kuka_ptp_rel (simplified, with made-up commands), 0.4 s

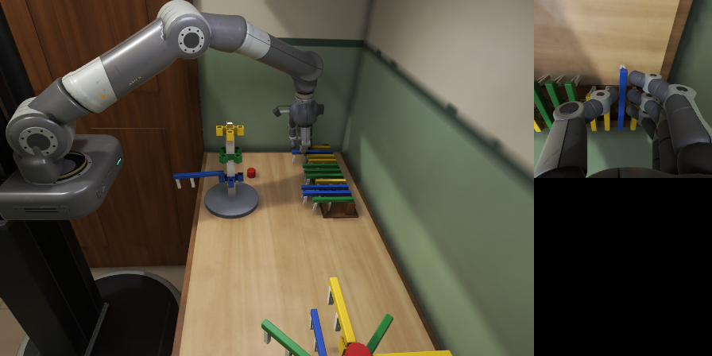R joints -17 54 15 63 -32 70 -79, 720 310 99, 7 6 -100, -2 100 6, 13, tips 0 -19 176, 30 17 178, 0 17 178, -30 17 178. Torso joints 725. Base. Camera 514 -698 675, 7 81 -58, 100 -6 4

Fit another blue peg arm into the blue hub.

PTP_REL {A1 0.86, A2 0.79, A3 0.76, A4 0.18, A5 0.40, A6 -0.95, A7 -1.60}
GRIP(13.5)
